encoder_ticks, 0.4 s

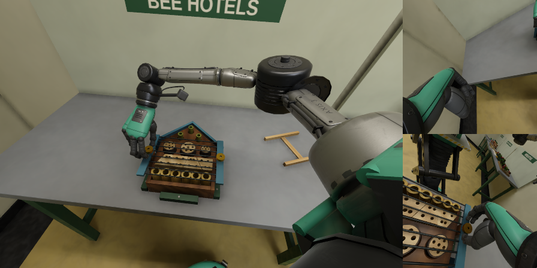R joints 94 28 -99 71 130 -82 -96, 485 -66 112, 0 1 -100, -68 73 1, 34, tips 15 22 124, 24 71 125, 6 71 125, -10 40 66, -22 39 60. L joints 90 98 -67 129 87 -70 24, 410 336 272, 0 1 -100, -99 16 0, 0, tips 22 -44 80, 17 -48 125, 6 -43 74, -10 -41 66, -22 -39 60. Torso joints 272. Base. Head -28 39. Camera 117 -41 510, 62 -37 -69, -47 -88 5
3120,2369,919,2859,3526,1118,953,34,15,22,124,24,71,125,6,71,125,-10,40,66,-22,39,60,3077,3161,1288,3513,3042,1254,2320,0,22,-44,80,17,-48,125,6,-43,74,-10,-41,66,-22,-39,60,272,0,0,2048,1726,2494

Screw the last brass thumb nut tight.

3125,2198,892,2679,3459,861,560,26,15,26,124,24,67,125,6,66,125,-10,40,65,-21,39,60,3077,3160,1288,3514,3042,1253,2322,0,22,-45,80,17,-48,125,6,-44,75,-10,-41,67,-22,-39,60,272,0,0,2048,1727,2493
